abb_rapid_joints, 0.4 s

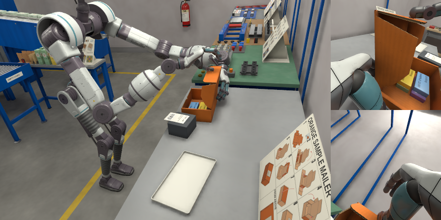R joints 48 11 -25 104 2 -29 18, 860 18 1082, 79 31 -53, 49 19 85, 51, tips 20 23 154, 30 94 154, 6 95 154. L joints 75 20 -41 49 95 -75 -23, 842 79 861, -46 -48 -74, -73 69 1, 99, tips 21 2 154, 30 -117 155, 6 -118 155. Torso joints 491. Base. Camera 1089 -1250 1565, -34 79 -51, 93 34 -10
T_ROB_R: MoveAbsJ [48.3,10.6,-24.7,103.8,1.9,-29.4,18.1], vmax, fine, tool0;
T_ROB_R: g_MoveTo 50.7;
T_ROB_R: Set_thumb [20.2,23.4,153.6];
T_ROB_R: Set_index [29.5,94.4,154.3];
T_ROB_R: Set_middle [5.7,94.6,154.2];
T_ROB_L: MoveAbsJ [74.7,20.4,-41.0,49.0,95.0,-74.8,-22.9], vmax, fine, tool0;
T_ROB_L: g_MoveTo 98.7;
T_ROB_L: Set_thumb [20.9,1.7,153.6];
T_ROB_L: Set_index [30.2,-117.3,154.7];
T_ROB_L: Set_middle [5.7,-117.6,154.6];
Set_torso [491.1];
Set_base [0.0,0.0,0.0];

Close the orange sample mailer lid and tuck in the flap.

T_ROB_R: MoveAbsJ [51.0,11.8,-26.2,104.7,5.2,-38.6,18.0], vmax, fine, tool0;
T_ROB_R: g_MoveTo 54.3;
T_ROB_R: Set_thumb [20.2,19.4,153.6];
T_ROB_R: Set_index [30.2,94.7,154.9];
T_ROB_R: Set_middle [5.7,94.3,153.9];
T_ROB_L: MoveAbsJ [74.9,20.2,-41.0,48.4,95.1,-75.1,-23.3], vmax, fine, tool0;
T_ROB_L: g_MoveTo 97.2;
T_ROB_L: Set_thumb [21.0,1.6,153.6];
T_ROB_L: Set_index [30.6,-113.1,155.2];
T_ROB_L: Set_middle [5.7,-117.7,154.7];
Set_base [0.0,-0.1,0.0];
